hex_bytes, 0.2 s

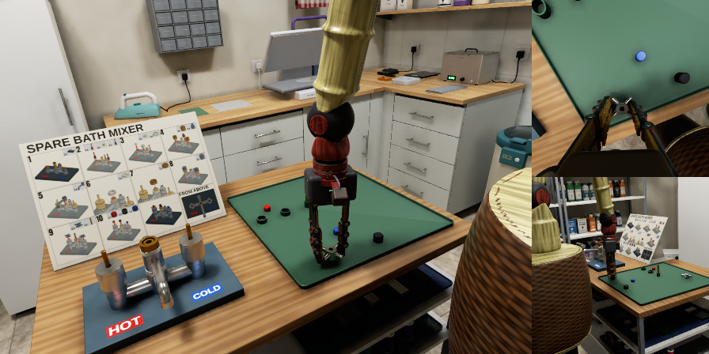R 100 447 582, 0 100 0, 100 0 8, 36. Base. Camera 486, -3 42 91, 100 7 0

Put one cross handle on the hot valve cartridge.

7CD6EF6DB80680572AD11800800800
